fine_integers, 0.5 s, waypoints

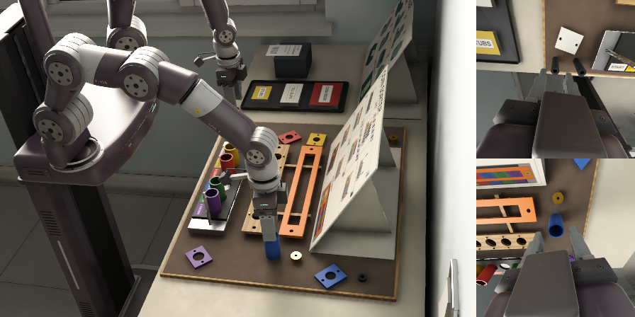R 515 -218 105, 0 0 -100, 14 -99 0, 54. L 303 292 110, -1 0 -100, -12 -99 0, 36. Base. Camera 804 -1191 1071, -26 75 -60, 96 24 -12
51537,-21849,10530,31315,2213,-7,5404,30317,29170,10983,-31345,1915,83,3608,0,0,0

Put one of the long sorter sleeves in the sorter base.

51419,-22000,6512,31317,2212,-2,5404,30320,29162,10980,-31346,1914,89,3608,-7,4,0
